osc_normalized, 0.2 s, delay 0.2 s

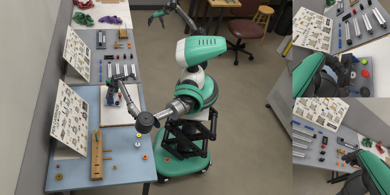R 403 -458 330, 0 1 -100, 100 0 0, 96, tips 15 -12 123, 21 106 124, 4 106 125, -13 107 122, -28 104 102. L 539 121 141, 0 -1 -100, -67 74 0, 31, tips 15 -24 124, 24 -70 125, 7 -69 125, -10 -40 66, -21 -39 60. Base. Camera 116 1175 1286, 13 -67 -73, -96 -25 6

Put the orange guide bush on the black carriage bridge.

[0.000, 0.000, 0.000, 0.000, 0.000, 0.000, -1.00, 0.000, 0.000, 0.000, 0.000, 0.000, 0.000, 0.000, 0.000, 0.000, 0.000, 0.000, 0.000, 0.000, 0.000, 0.000, 0.000, 0.000, 0.000, 0.000, 0.000, 0.000, 0.36, 0.000, 0.000, 0.000, 0.000, 0.000, 0.000, 0.000, 0.000, 0.000, 0.000, 0.000, 0.000, 0.000, 0.000, 0.000, -0.101, -0.047, 0.080]
